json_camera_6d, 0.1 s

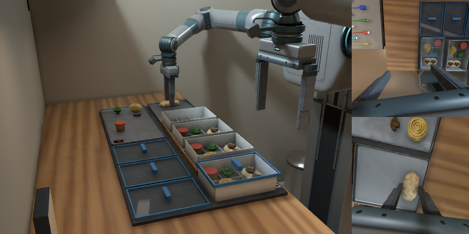R -30 -84 1662, 2 93 36, -35 -33 88, 51. L 241 -8 811, 2 93 36, -44 -31 84, 128. Base. Camera 1399, -2 -93 -35
{"right": {"position": [-0.030, -0.084, 1.662], "rotation": [-0.935, 0.140, -0.325, -0.353, -0.329, 0.876], "gripper": 0.051}, "left": {"position": [0.241, -0.008, 0.811], "rotation": [-0.898, 0.171, -0.405, -0.439, -0.313, 0.842], "gripper": 0.128}, "base": [0.000, 0.000, 0.000]}

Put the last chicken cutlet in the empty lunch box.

{"right": {"position": [-0.029, -0.079, 1.665], "rotation": [-0.936, 0.139, -0.325, -0.353, -0.329, 0.876], "gripper": 0.048}, "left": {"position": [0.241, -0.008, 0.811], "rotation": [-0.898, 0.171, -0.405, -0.439, -0.314, 0.842], "gripper": 0.128}, "base": [0.000, 0.000, 0.000]}
